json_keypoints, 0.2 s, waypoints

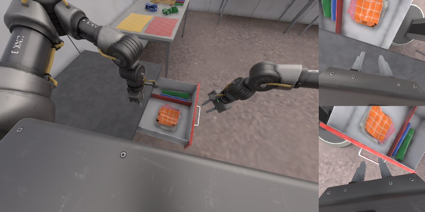R 466 -190 861, 4 32 -95, 79 57 22, 37. L 398 178 914, 0 0 -100, -100 -1 0, 40. Base. Head 12 60. Camera 115 14 1402, 49 10 -87, 21 -98 0
{"right": {"points": [462.0, -228.3, 974.9, 443.7, -206.4, 854.9, 488.9, -174.2, 867.4]}, "left": {"points": [397.3, 177.1, 1033.8, 367.7, 177.2, 913.7, 427.4, 178.0, 913.8]}, "base": [0.0, 0.0, 0.000], "head": [0.210, 1.048]}

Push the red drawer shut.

{"right": {"points": [468.7, -252.1, 961.2, 454.8, -224.3, 841.9, 494.2, -187.2, 859.5]}, "left": {"points": [388.4, 191.5, 1038.6, 357.8, 190.9, 918.9, 417.4, 192.7, 918.4]}, "base": [-0.1, 0.0, 0.000]}
